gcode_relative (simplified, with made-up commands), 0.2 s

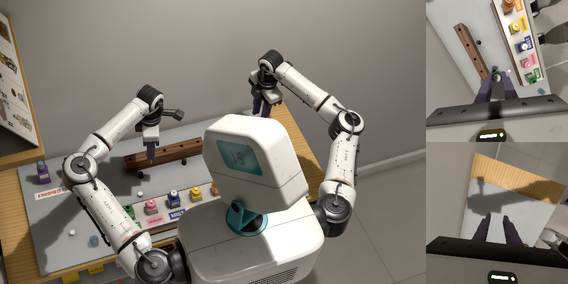R 569 -289 159, 0 0 -100, -99 -16 0, 36. L 520 108 184, 1 0 -100, -97 26 -1, 27. Base. Camera -544 404 1728, 54 -26 -80, -35 -94 7

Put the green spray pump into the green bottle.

T2 G91 G1 X-26.1 Y23.9 Z2.8 A0.0 B0.0 C16.1 S16.8
